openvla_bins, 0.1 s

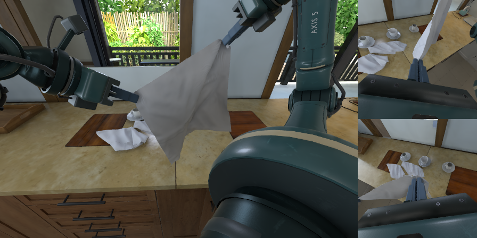R 147 -237 409, -42 24 87, 82 -31 48, 2. L -114 -53 329, 52 13 85, 78 34 -53, 2. Head -47 34. Camera 528, 0 -83 -55

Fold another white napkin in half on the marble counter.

140 136 132 129 128 129 0 135 126 125 125 124 128 0 128 128
